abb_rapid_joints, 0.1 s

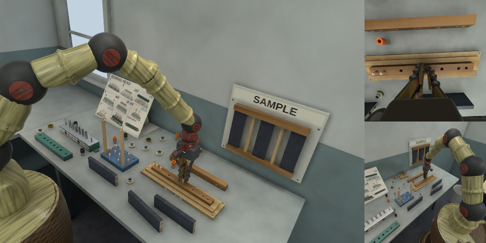R joints 36 34 27 77 0 42 -25, 556 -386 77, 0 0 -100, -20 -98 0, 9. Torso joints 250. Base. Camera -219 -688 812, 80 35 -48, 44 -89 9
MoveAbsJ [36.4,33.9,27.4,76.7,0.1,41.9,-24.8], vmax, fine, tool0;
g_MoveTo 8.7;
Set_torso [249.6];
Set_base [0.0,0.0,0.0];

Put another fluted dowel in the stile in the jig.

MoveAbsJ [36.4,34.4,27.6,76.6,0.1,41.3,-24.9], vmax, fine, tool0;
g_MoveTo 6.1;
